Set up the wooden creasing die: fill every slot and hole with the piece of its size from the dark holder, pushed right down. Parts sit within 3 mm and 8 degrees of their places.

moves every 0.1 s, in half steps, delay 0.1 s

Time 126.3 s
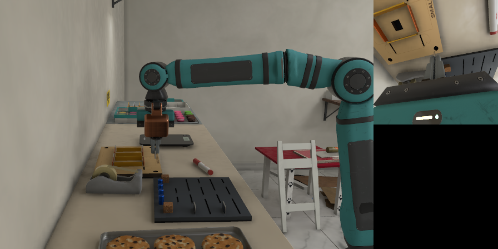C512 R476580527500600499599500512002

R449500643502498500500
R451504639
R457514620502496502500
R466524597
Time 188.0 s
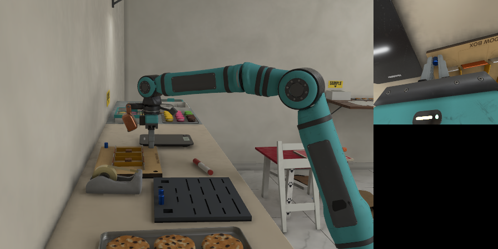C512 R468595596500600500511500401020

hold
R502496500
R504486500
R504472498
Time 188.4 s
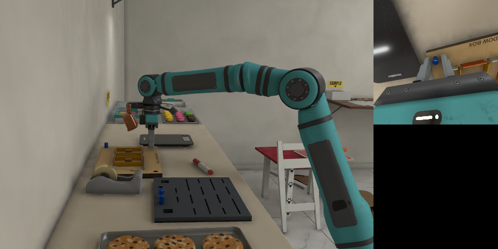C512 R468594596500600500511500401027

R505446490
R507426475500500502500
R511426439499500506500
R516440403499500512500
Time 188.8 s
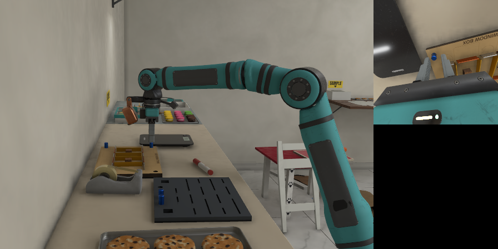C512 R468587594499600500511500401027

R521464376498500516500
R523480360498500518500
R523492356498500518500
R522496353498500518500
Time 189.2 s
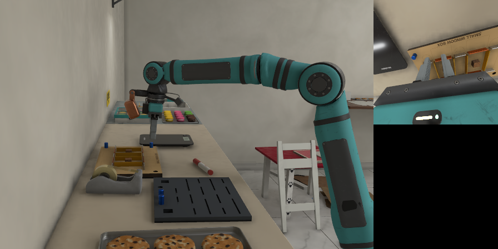C512 R471581576491600499511500401027

R524496354498500518500
R524496354498500518500
R524496354498500518500
R524498354496500518500
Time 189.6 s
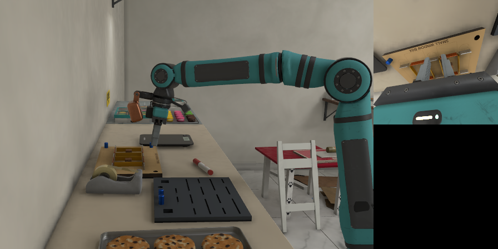C512 R474581554482598499511501401027

R524498354496500520500
R524498354496500520500
R525496354496500520500
R525496354498500518500
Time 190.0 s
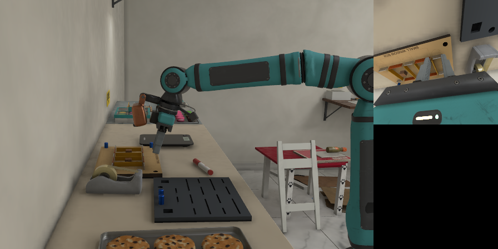C512 R477581531473596497510500401027

R523498354498500518500
R524498352498500518500
R523498352496498518500
R525496354496498518500
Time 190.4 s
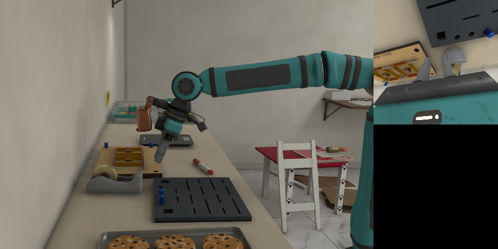C512 R481581509464593497510501401027

R525498356496498518500
R523500360496500518500
R519508375496500518500
R517516399496500516500
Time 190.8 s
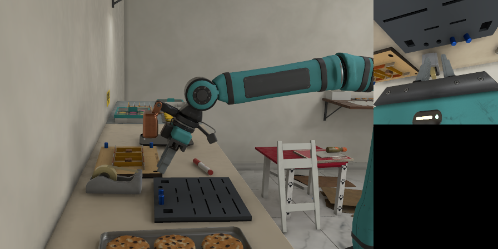C512 R484582487455589496511501401027

R511524433
R508526465
hold
R502510496
